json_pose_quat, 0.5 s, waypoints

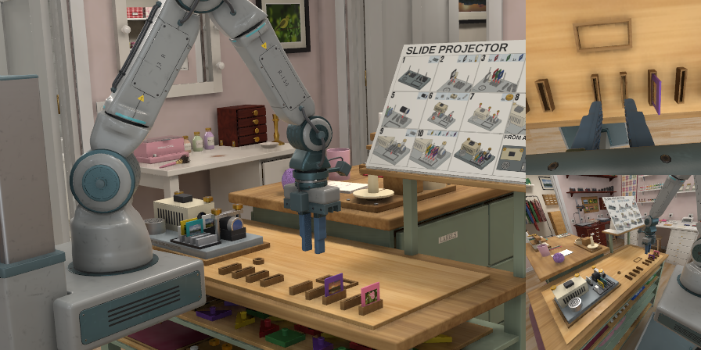R 381 -217 106, -1 0 -100, -11 -99 0, 24. Base. Camera -792 -1128 505, 74 65 -17, 65 -75 -5
{"arm": {"position": [0.381, -0.217, 0.106], "rotation": [0.001, -0.999, 0.054, 0.003], "gripper": 0.024}, "base": [0.000, 0.000, 0.000]}

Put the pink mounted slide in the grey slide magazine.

{"arm": {"position": [0.354, -0.367, 0.090], "rotation": [-0.002, -0.999, 0.054, 0.003]}}
